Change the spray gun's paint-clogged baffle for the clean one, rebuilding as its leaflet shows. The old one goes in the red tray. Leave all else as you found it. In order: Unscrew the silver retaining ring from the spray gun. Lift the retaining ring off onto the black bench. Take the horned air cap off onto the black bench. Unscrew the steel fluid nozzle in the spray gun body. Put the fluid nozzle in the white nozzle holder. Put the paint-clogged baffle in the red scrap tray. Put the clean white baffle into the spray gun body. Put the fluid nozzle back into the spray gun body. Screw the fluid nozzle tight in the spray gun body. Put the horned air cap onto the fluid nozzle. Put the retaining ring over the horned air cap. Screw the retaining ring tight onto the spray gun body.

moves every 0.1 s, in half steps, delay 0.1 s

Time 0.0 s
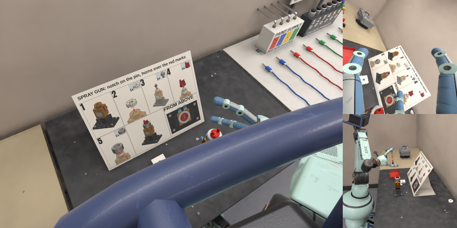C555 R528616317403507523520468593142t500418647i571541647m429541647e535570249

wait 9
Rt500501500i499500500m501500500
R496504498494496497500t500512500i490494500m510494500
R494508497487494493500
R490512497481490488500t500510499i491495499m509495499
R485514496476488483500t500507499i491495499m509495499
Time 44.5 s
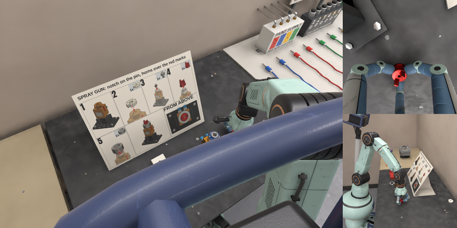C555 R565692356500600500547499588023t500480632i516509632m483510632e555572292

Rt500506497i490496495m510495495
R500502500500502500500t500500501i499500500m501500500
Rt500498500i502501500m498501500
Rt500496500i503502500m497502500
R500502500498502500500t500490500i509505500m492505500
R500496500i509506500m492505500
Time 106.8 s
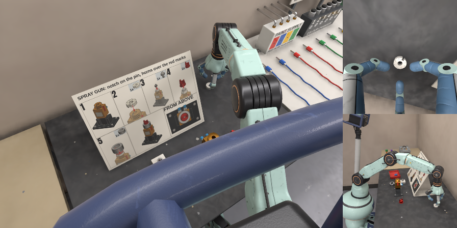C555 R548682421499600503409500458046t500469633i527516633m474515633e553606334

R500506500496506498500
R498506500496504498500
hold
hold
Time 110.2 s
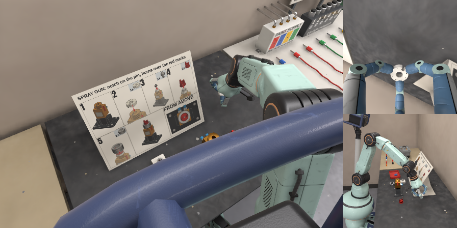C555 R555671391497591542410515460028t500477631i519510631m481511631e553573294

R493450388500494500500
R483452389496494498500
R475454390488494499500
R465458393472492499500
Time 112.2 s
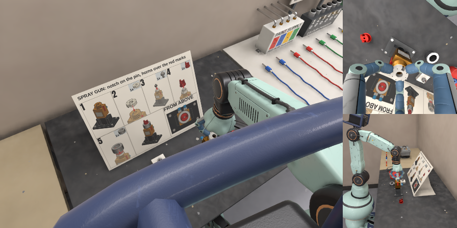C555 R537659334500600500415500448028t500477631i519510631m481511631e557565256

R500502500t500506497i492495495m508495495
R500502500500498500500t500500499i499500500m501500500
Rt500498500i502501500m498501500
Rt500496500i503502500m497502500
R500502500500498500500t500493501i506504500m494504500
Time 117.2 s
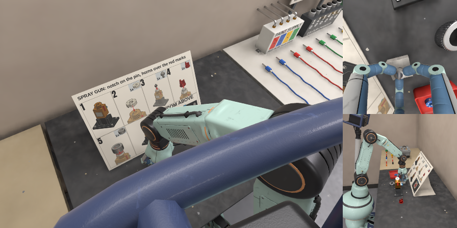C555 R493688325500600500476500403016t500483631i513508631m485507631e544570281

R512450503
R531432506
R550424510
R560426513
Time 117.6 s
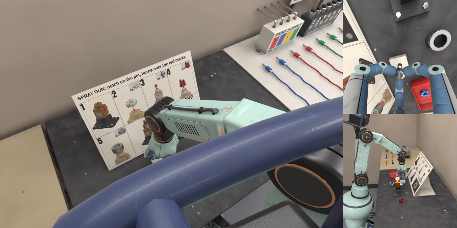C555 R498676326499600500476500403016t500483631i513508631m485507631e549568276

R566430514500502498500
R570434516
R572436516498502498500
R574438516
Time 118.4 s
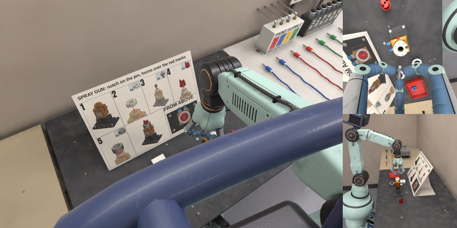C555 R527649332499600500474500403016t500483631i513508631m485507631e560565255

R546504511
R521504506
hold
hold
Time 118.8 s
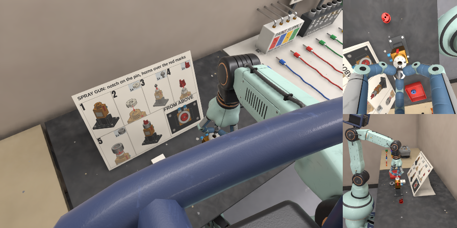C555 R537648334500600500473499404016t500483631i513508631m486507631e558565253

hold
R500512500
R502526500
R502530500
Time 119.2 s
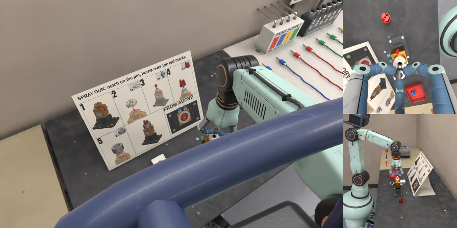C555 R537650334500600500473500404016t500483631i513508631m486507631e558565253

R500530500
R500524500
R500516500
hold
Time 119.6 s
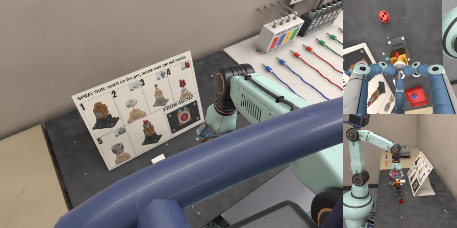C555 R538656334500600499473499404016t500483631i513508631m486508631e558565255

hold
R500502502500544500500
R500502500500588500500
R500500500500604500500
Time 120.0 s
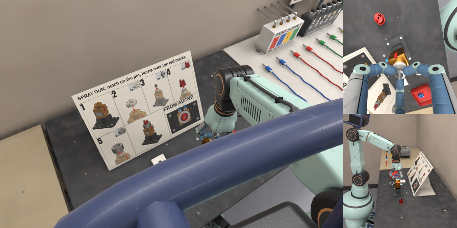C555 R537656334500600500452500412016t500484631i513508631m486508631e558565255

R500502502500606500500
R500502502500606500500
R500502500500604500500
R500502500500604500500
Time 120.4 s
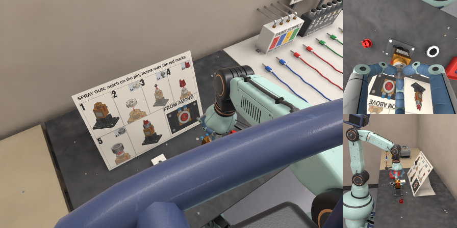C555 R537656334500600500404500472016t500484631i514508631m486508631e558565255

R502502500500604500500
R502502500500606500500
R502502500500604500500
R502502500500602500500
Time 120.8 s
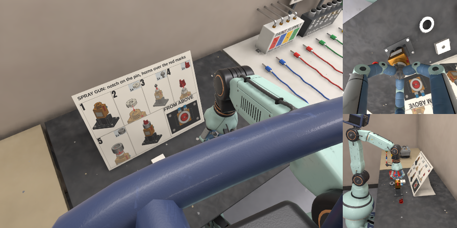C555 R537656334500600501413500550016t500484631i513508631m486508631e558565255

R500502500500602500500
R500502500500604500500
R502502500500606500500
R502502500500604500500
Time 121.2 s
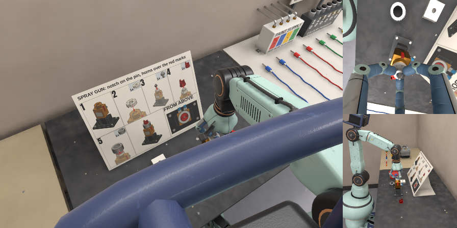C555 R537657334500600501474500596016t500484631i514508631m486508631e558565255

R500502500500604500500
R500502498500602500500
R500502498500604500500
R500502498500604500500
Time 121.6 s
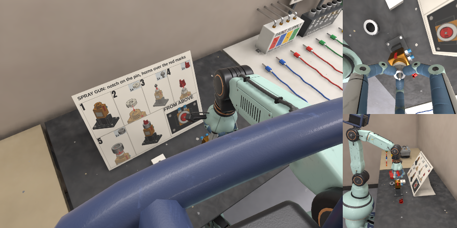C555 R537657334500600500551500586016t500484631i514508631m486508631e558565255

R500502500500602500500
R500502500500604500500
R500502500500604500500
R500502500500602500500
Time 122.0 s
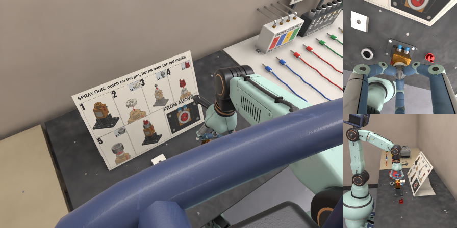C555 R538657334500600500597500524016t500484631i514507631m486508631e558565255

R500502500500602500500
R500502500500604498500
R498502500500604498500
R498502500500604500500
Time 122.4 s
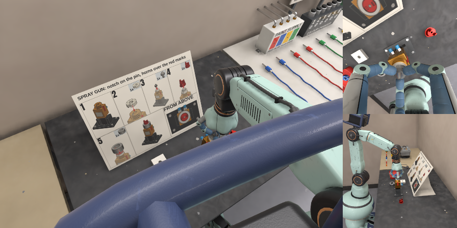C555 R538657334500600500590500457016t500484631i514507631m486508631e558565255

R500502500502598500500
R500502500500560500500
R500502500500520500500
hold
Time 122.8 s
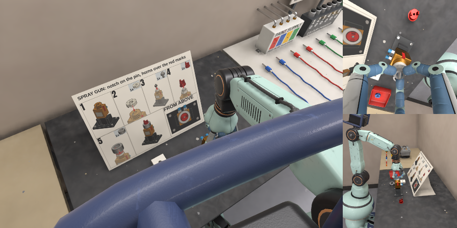C555 R538657334500600500545500411016t500484631i514507631m486508631e558565255

hold
Rt500510494i485491489m514493490
Rt500503498i494497497m506497497
R500502500498496500500t500499500i501500500m499500500
R500502502498488500500t500497500i502501500m498501500
R498502502500452500500t500496500i504502500m497502500
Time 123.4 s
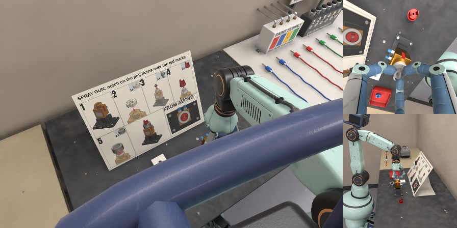C555 R538657334500600500546500411019t500482631i515508631m485508631e558565255

R498502500500412500500t500490502i509505501m492505501
R500500500500394500500t500493501i510506501m491506501
R500500500500390500500t500496501i507504501m495503501
R500500500500390500500i503502501
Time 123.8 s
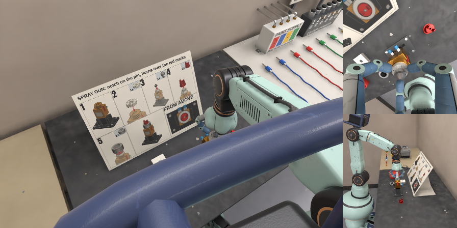C555 R537657334500600500590500457038t500473632i523513632m477513632e558565256

R500498500500390502500i499500500
R500498500500390502500
R500500500500392500500
R500500500500390500500
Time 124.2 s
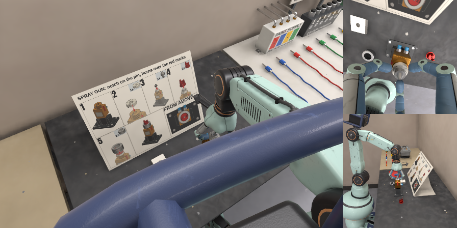C555 R537657334500600500596500528039t500473632i524514633m477513632e558565255

R500500500500392500500
R500498500500392500500
R500498500500392500500
R500500500500390500500
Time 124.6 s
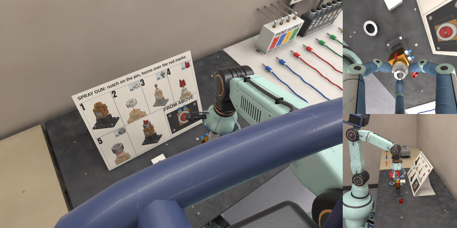C555 R537656334500600500543500590039t500473633i524514632m477513632e558565255

R500500500500390500500
R500500500500392500500
R500500500500392500500
R500500500500392500500
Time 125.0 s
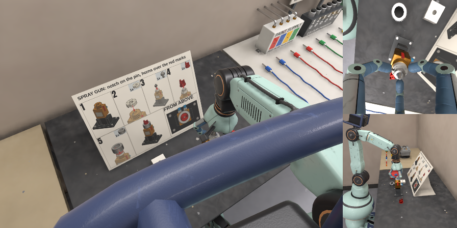C555 R537656334500600501462499592039t500473633i524514632m477513632e558565255

R500498500500390500500
R500498500500392498500
R500500500500390498500
R500500500500390500500
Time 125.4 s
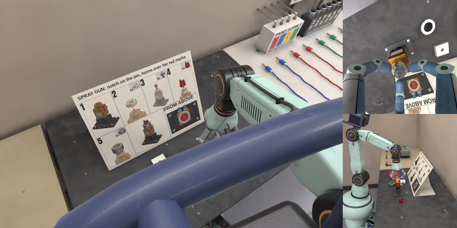C555 R537656334500600500403500524039t500473633i524514632m477513632e558565255

R500500500500392500500
R500500500500392500500
R500500500500390500500
R500498500500390500500
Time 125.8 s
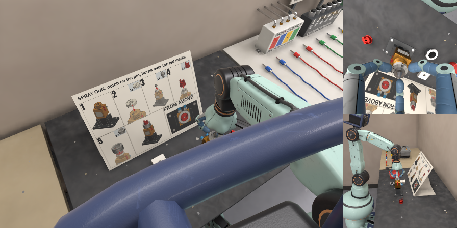C555 R537656334500600500417500445039t500473633i524514632m477513632e558565255

R500498500500398500500
R500500500500438500500
hold
hold
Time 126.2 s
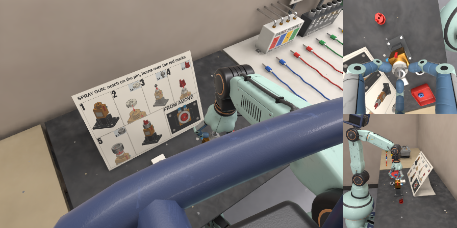C555 R537656334500600500462500407039t500473633i524514632m477513632e558565255

R500500500500500500500
hold
Rt500505500i496497500m504498500
R502500500
R502498500t500504500i496497500m504498500
Rt500503500i496498500m504498500
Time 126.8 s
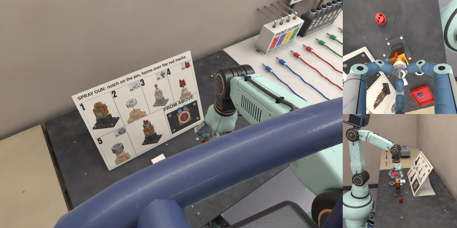C555 R537656334500600500462500407031t500477632i521512633m480512632e558565255

Ri496498500m504498500
Rt500503500i496498500m504498500
Rt500503500i496498500m504498500
Rt500504500i496498500m504497500
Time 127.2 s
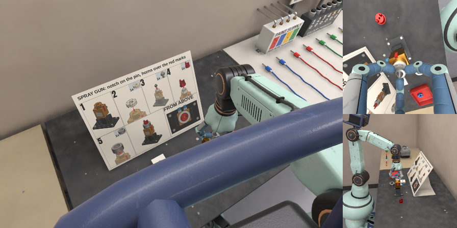C555 R537656334500600500462500407023t500480633i517510633m484510632e558565255

Rt500504500i499500500m499500500
Rt500502498i496498497m504497497
Rt500508494i488493491m513493491
Rt500510493i484491488m517491488
R500500500500508500500i485491489m515491489
R500500500500546500500
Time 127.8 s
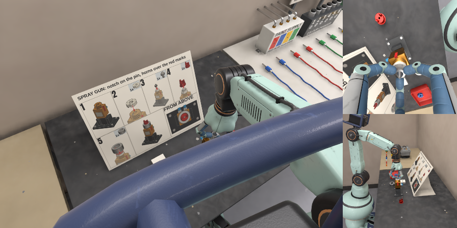C555 R537656334500600500462500407017t500483632i514508632m486508632e558565255

R500500500500588500500
R502500500500606500500t500510493i484492488m515491488
R502500500500608500500t500512492i482491487m517490487
R500500500500608500500t500513490i480490484m518488484
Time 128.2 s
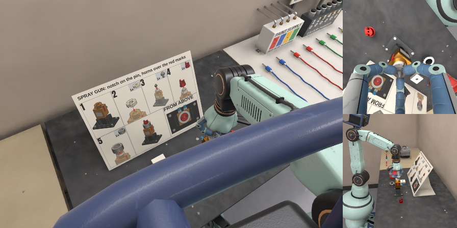C555 R537656334500600500419500442017t500483632i515507632m486509632e558565255

R500500500500608500500t500514490i479490483m519488483
R502500500500610500500
R502500500500610500500
R500500500500610500500
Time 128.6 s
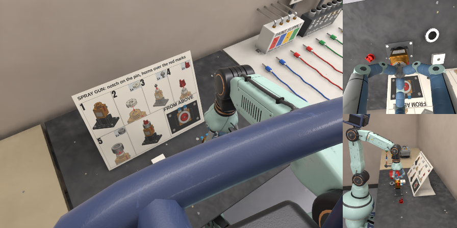C555 R537656334500600500401500510017t500483632i515507632m486509632e558565255

R500500500500610500500
R500500500500608500500
R500500500500608500500
R500500500500610500500
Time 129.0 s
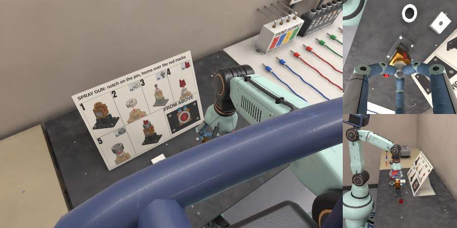C555 R537656334500600500441500581017t500483632i515508632m486509632e558565255

R500500500500610500500
R500500500500608500500
R500500500500610500500
R500500500500608500500
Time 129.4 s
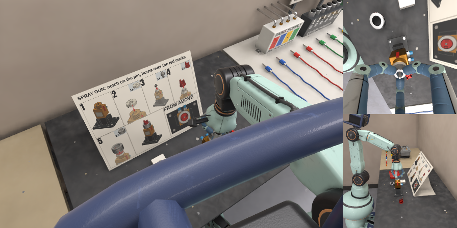C555 R537656334500600500530500595017t500483632i515507632m486509632e558565255

R500500500500608500500
R500500500500610500500
R500500500500612500500
R500500500500610500500
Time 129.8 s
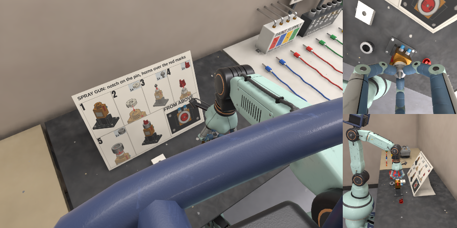C555 R537656334500600500586500551017t500483632i515507632m486509632e558565255

R500500500500610500500
R500500500500610500500
R500500500500608498500i478491483m519487483
R500500500500610498500
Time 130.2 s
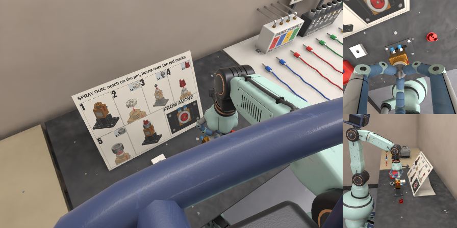C555 R537656334500600500592500460017t500483632i515507632m486509632e558565255

R500500500500602500500
R500500500500564500500
hold
Rt500512491i480492485m517488485
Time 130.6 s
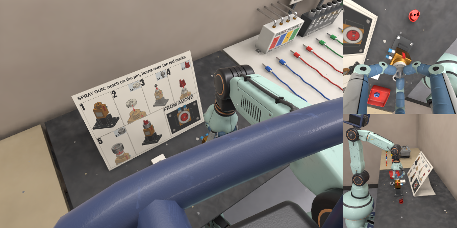C555 R537656334500600500545500411017t500483632i514508632m486509632e558565255

Rt500509494i484495490m513490490
Rt500507495i487496492m510492492
Rt500502499i495498498m504497498
Rt500499500i501500500m500501500
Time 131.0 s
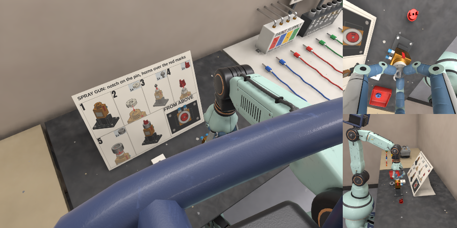C555 R537656334500600500545500411017t500483632i514508632m486509632e558565255

Rt500497500i503501500m498502500
R500500500500490500500t500495500i504502500m496503500
R500500500500452500500t500490501i508505500m491505500
R500500500500412500500t500493500i507505500m492504500
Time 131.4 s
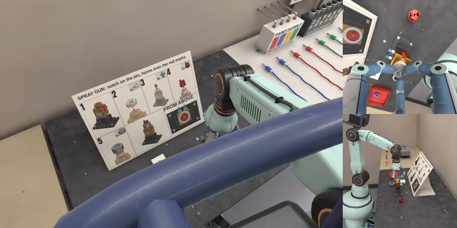C555 R537656334500600500552500415026t500479632i518509632m483511632e558565255

R500500500500394502500t500496500m495502500
R500500500500392502500i501501500
R500500500500392500500
R500500500500392500500
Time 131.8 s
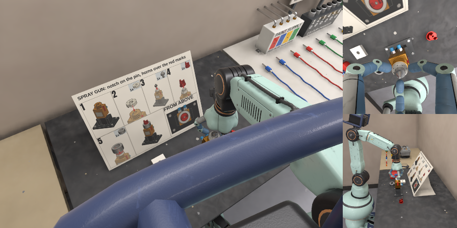C555 R537656334500600500597500477039t500473632i523513632m477514632e558565255

R500500500500392500500
R500500500500390500500
R500500500500390500500
R500500500500392500500
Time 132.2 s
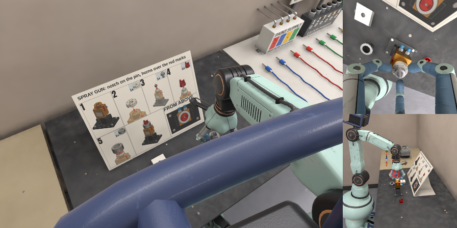C555 R537656334500600500582500557038t500473632i523513632m476514632e558565255

R500500500500392500500
R500500500498392500500
R500500500498390500500
R500500502500390500500
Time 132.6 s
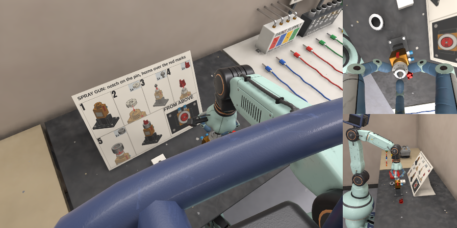C555 R537656334500600500514500599038t500473632i523513632m476514632e558565255

R500500500500390500500
R500500500500392500500
R500500500500390500500
R500500500500392500500
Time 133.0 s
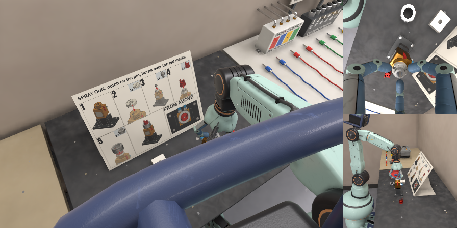C555 R537656334500600500435500576038t500473632i523513632m476514632e558565255

R500500500500392500500
R500500500500392500500
R500500500500392500500
R500500500500390500500
